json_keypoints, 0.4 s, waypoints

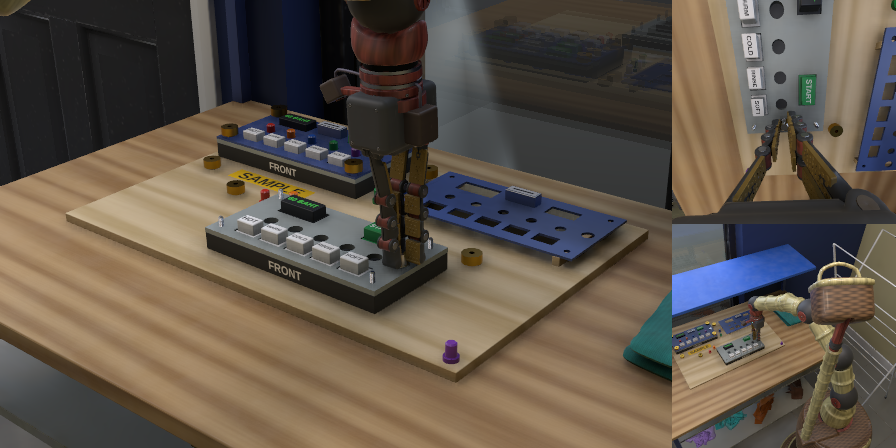R 624 257 63, 1 -4 -100, 96 27 0, 11. Base. Camera -6 -603 589, 49 76 -42, 83 -55 -3
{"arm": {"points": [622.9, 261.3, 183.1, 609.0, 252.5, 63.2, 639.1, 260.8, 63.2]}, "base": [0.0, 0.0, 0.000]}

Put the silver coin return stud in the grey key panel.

{"arm": {"points": [622.9, 261.7, 183.2, 601.7, 251.3, 63.3, 646.3, 263.6, 63.2]}}
